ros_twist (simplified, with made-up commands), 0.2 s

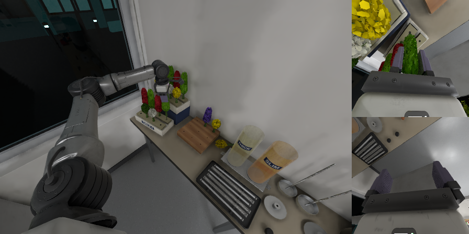R 550 -204 401, 0 0 -100, 0 -100 0, 94. L 385 649 245, 8 -4 -100, -51 -86 -1, 31. Base. Head 66 45. Camera 193 74 691, 29 64 -71, 91 -41 0

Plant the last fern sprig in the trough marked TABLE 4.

right_twist: {linear: {x: 0.000, y: 0.000, z: 0.000}, angular: {x: 0.00, y: 0.00, z: 0.00}}
right_gripper: {position: 0.094}
left_twist: {linear: {x: 0.002, y: 0.004, z: -0.023}, angular: {x: 0.00, y: 0.00, z: 0.00}}
left_gripper: {position: 0.024}
cmd_vel: {linear: {x: 0.000, y: 0.000}, angular: {z: 0.00}}
head: {pan: 0.00, tilt: 0.00}
